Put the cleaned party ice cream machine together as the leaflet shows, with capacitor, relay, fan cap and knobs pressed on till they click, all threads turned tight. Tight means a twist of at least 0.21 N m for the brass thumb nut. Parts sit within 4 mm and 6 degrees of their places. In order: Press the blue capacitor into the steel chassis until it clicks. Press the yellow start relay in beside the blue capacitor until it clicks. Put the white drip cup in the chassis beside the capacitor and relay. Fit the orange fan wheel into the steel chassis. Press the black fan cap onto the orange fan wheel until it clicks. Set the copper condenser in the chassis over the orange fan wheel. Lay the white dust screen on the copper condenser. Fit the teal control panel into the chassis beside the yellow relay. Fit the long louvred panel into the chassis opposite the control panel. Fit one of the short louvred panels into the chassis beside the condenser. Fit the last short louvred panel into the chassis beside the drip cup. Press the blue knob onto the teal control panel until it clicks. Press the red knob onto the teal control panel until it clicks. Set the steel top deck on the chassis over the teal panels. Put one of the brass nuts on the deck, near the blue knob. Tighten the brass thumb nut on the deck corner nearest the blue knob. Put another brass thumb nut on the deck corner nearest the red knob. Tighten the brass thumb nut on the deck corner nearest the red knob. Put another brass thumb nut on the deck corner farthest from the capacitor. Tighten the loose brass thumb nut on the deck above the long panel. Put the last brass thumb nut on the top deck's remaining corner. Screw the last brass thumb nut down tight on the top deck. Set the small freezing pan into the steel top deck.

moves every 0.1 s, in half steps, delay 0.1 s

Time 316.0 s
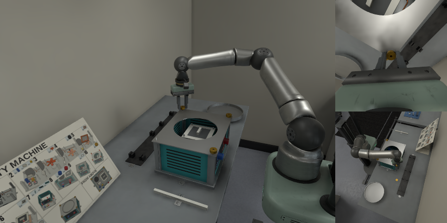C526 R514625505500600500400500497027e603560493

R500500500500610500500e493468479
R500500500500610500500
R500500500500612500500e490470476
R500500500500612500500
R500500500500610500500
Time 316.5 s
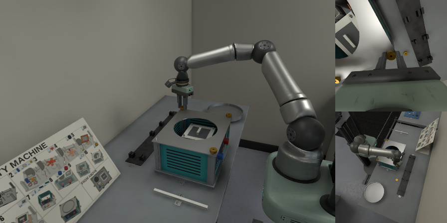C526 R514625505500600500450500586027e601551486

R500500500500610500500e486472473
R502502499500612500500
R501502497499612498500
R501500497499610498500e483478473
R501500497500610500500
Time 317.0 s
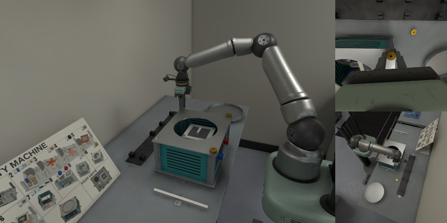C526 R514625505500600500552500586027e597543478

R501500497500612500500
R501502497500612500500e483482473
R501502497500610500500
R501502497498610501500
R501502497498610501500e483488477
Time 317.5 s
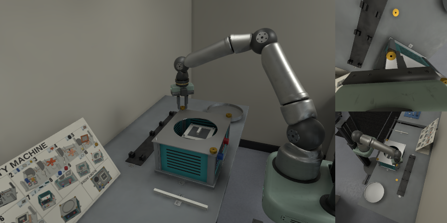C526 R514625505500600500600500495027e592538469

R499500498499610498500
R499500498500610500500
R499500498500612500500e483490477
R499500498500612500500
R499500498500584500500
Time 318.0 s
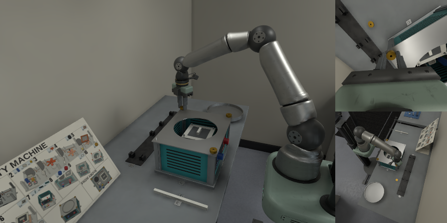C526 R514625505500600500553500415027e588536464

R499500498500540500500
hold
hold
R499500498500452500510
R499500498500406500507e518508525
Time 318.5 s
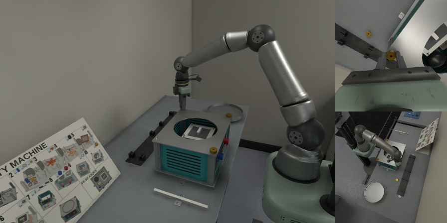C526 R514625505500600500532500405027e586535461

R499500498500392500500
R501502502500390500500
R500502500500390500500
R501500502500392500500e519516528
R501500502500392500500
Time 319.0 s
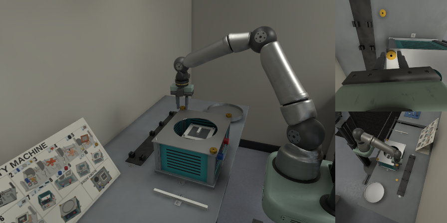C526 R514625504500600500600500490034e592538469

R501500502500392500500
R501500497499392498500e519518531
R500500500499390498500
R499500503500390500500
R499500498500392500500e518522529
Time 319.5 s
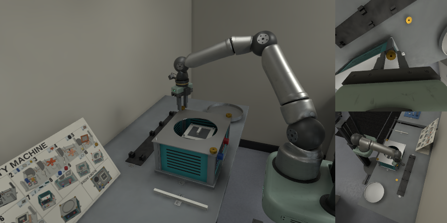C526 R514625505500600500558500582034e596543477

R502502499500392500500
R501502502500392500500
R499500498500392500500e513530529
R500500500500392500500
R501500502500392500500
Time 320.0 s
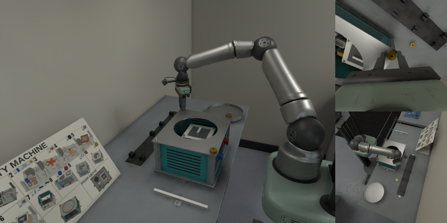C526 R514625505500600500458500591034e601550485

R500500500500392500500e510532528
R499500498500392500500
R500500500500392500500e510534527
R500500500500390500500
R499502503500390500500
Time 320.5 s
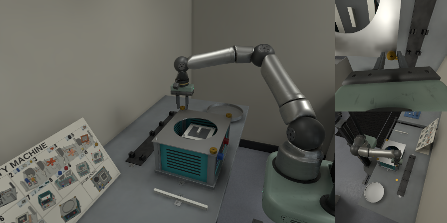C526 R514625505500600500400500509034e603559492

R500502500500392500500e505534522
R499500498500392500500
R500500500500392500500e503534519
R500500500500400500500
R500502500500438500500
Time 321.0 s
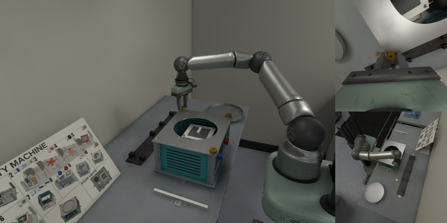C526 R514625505500600500441500420034e604568497

R500500500
hold
R500500500500500500500
hold
R500500500500508500466
R500500500500548500500e500490496
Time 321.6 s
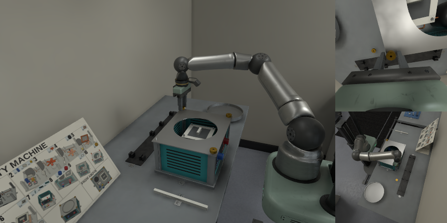C526 R514625505500600500448500415034e604568498

R499500498500588500500
R499500498500604500500e498470483
R500500500500608500500
R500500500500610500500e496468480
R500500500500610500500
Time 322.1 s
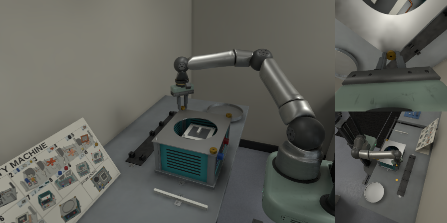C526 R514626505500600500401500485025e603560493

R500500500500608500500e493468479
R499500498500608500500
R499500498500608500500e491470475
R500500500500610500500
R500500500500610500500e489472474
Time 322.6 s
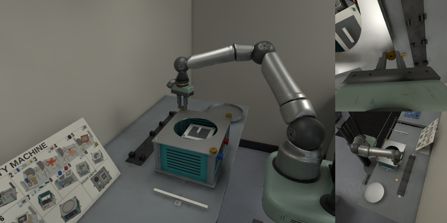C526 R514626505500600500438500578025e601551486

R500500500500608500500
R499500498500608500500
R499500498499608498500e485474472
R501500497500608500500
R501500497500610500500e485478472
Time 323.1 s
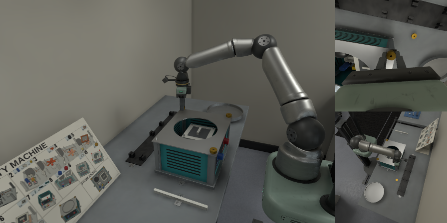C526 R514626505500600500527500596025e598545480

R501500497499610498500
R501500497499608498500
R501500497500608500500e483484477
R501500497500608500500
R499500498498608501500
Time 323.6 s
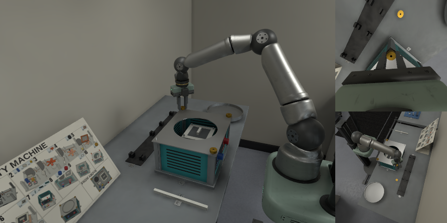C526 R514626505500600501597500524025e594539472

R499500498498608501500
R499500498500608500500e483490477
R499500498500608500500
R499500498500608500500
R499500498500600500500
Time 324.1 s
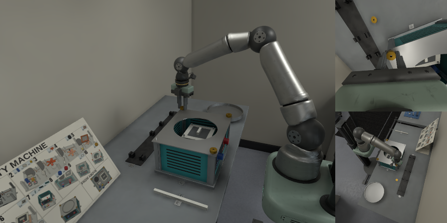C526 R514626505500600500569500428025e589536465

R499500498500562500500
R499500498500522500500e501500502
hold
hold
hold
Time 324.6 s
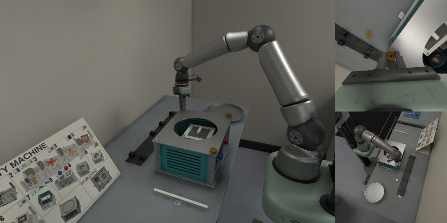C526 R514626505500600500527500404025e587535462

hold
R499500498500452500510
R499500498500404500509
R500500500500390500500
R501500502500390500500e520512530
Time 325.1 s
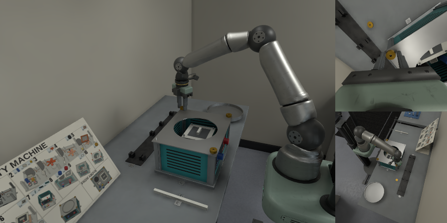C526 R514626505500600500575500433034e589536464

R501500502500392500500
R503500501500392500500
R499500498499392498500e517516527
R500500500499392498500
R501502502500392500500
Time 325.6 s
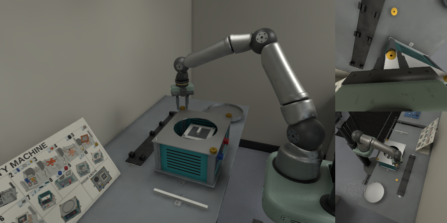C526 R514626505500600500595500531034e594540472

R500500500500390500500e520520530
R500500500500392500500
R501500502500392500500
R499500498500390500500e516526530
R500502500499392498500
